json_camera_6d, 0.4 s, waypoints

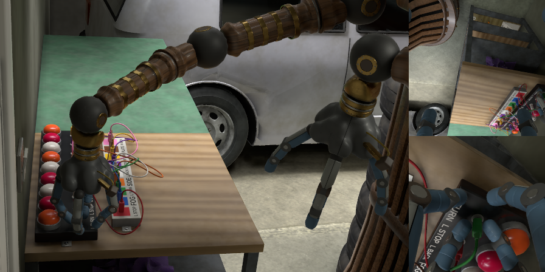R -291 202 1502, -13 88 45, -99 -14 -1, 41, tips 0 -31 179, 31 0 179, -4 30 178, -28 4 177. L 231 96 1199, -18 80 57, -36 49 -79, 195, tips 0 110 179, 110 0 179, 0 -110 179, -110 0 179. Base. Camera 885, 10 -90 -42
{"right": {"position": [-0.291, 0.202, 1.502], "rotation": [-0.060, 0.449, -0.892, -0.989, -0.145, -0.006], "gripper": 0.041, "thumb": [0.000, -0.031, 0.179], "index": [0.031, 0.000, 0.179], "middle": [-0.004, 0.030, 0.178], "ring": [-0.028, 0.004, 0.177]}, "left": {"position": [0.231, 0.096, 1.199], "rotation": [0.915, 0.351, -0.198, -0.360, 0.490, -0.794], "gripper": 0.195, "thumb": [0.000, 0.110, 0.179], "index": [0.110, 0.000, 0.179], "middle": [0.000, -0.110, 0.179], "ring": [-0.110, 0.000, 0.179]}, "base": [0.000, 0.000, 0.000]}

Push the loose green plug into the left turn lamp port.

{"right": {"position": [-0.292, 0.197, 1.502], "rotation": [-0.059, 0.440, -0.896, -0.991, -0.134, -0.001], "gripper": 0.041, "thumb": [0.000, -0.028, 0.179], "index": [0.029, 0.000, 0.179], "middle": [0.000, 0.029, 0.179], "ring": [-0.029, 0.000, 0.179]}, "left": {"position": [0.231, 0.096, 1.199], "rotation": [0.915, 0.351, -0.198, -0.360, 0.489, -0.794], "gripper": 0.195, "thumb": [0.000, 0.110, 0.179], "index": [0.110, 0.000, 0.179], "middle": [0.000, -0.110, 0.179], "ring": [-0.110, 0.000, 0.179]}, "base": [0.000, 0.000, 0.000]}
